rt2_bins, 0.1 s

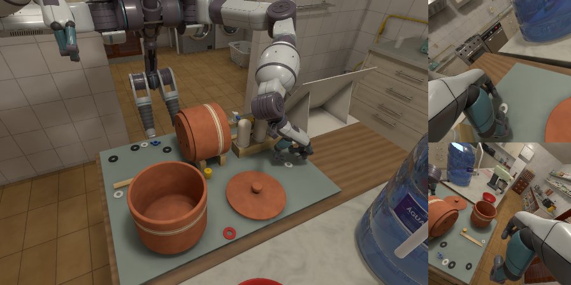R 536 -335 400, 1 -1 -100, 100 0 1, 29, tips 24 24 133, 25 92 135, 9 54 93. L 870 270 42, 0 0 -100, -39 -92 0, 22, tips 24 -29 133, 25 -88 135, 9 -54 93. Base. Camera 1314 -276 656, -68 35 -64, 44 90 2

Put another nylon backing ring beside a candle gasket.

0 128 128 128 128 128 128 194 128 128 128 128 128 128 128 128 128 128 128 127 128 128 128 208 128 128 128 128 128 128 128 128 128 128 128 128
